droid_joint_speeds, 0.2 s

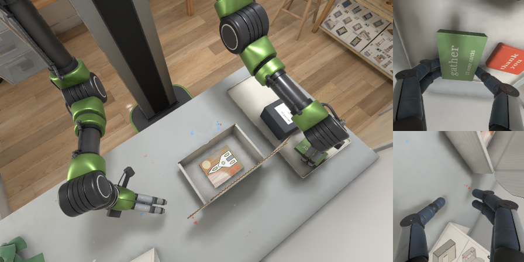R joints 13 8 104 0 -112 -58, 555 -256 870, 46 45 -77, 55 54 64, 50, tips 0 -34 145, 12 34 147, -12 33 146. L joints -1 40 43 -42 -78 -73, 732 285 804, 22 2 -97, -8 100 0, 59, tips 0 38 145, 12 -38 147, -12 -38 146. Torso joints 622. Base. Camera 667 -133 1497, -34 17 -92, 58 81 -6

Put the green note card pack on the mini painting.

[0.00, 0.00, 0.00, 0.00, 0.00, 0.00, 0.60, 0.000, 0.000, 0.000, 0.000, 0.000, 0.000, 0.000, 0.000, 0.000, 0.00, -0.01, 0.05, 0.01, -0.03, -0.03, 0.65, 0.000, 0.000, 0.000, 0.000, 0.000, 0.000, 0.000, 0.006, 0.000, 0.000, 0.000, 0.000, 0.00]
